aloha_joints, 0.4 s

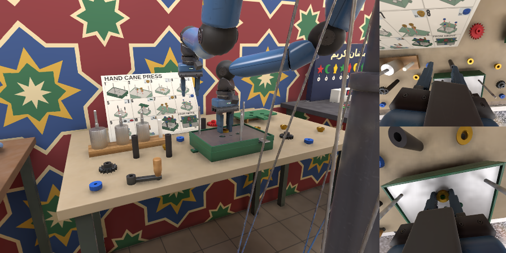R joints -39 11 69 0 -79 39, 399 42 62, 0 0 -100, -1 -100 0, 31. L joints -11 14 87 1 -91 -4, 553 119 191, 16 -5 -99, -25 -97 0, 47. Torso joints 845. Base. Camera -348 511 337, 88 -38 -29, -40 -92 -2
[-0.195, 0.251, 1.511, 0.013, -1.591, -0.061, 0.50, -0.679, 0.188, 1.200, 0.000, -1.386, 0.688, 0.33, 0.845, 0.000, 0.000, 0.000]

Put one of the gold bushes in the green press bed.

[-0.195, 0.251, 1.511, 0.013, -1.591, -0.061, 0.50, -0.677, 0.184, 1.211, 0.001, -1.391, 0.686, 0.44, 0.845, 0.000, 0.000, 0.000]
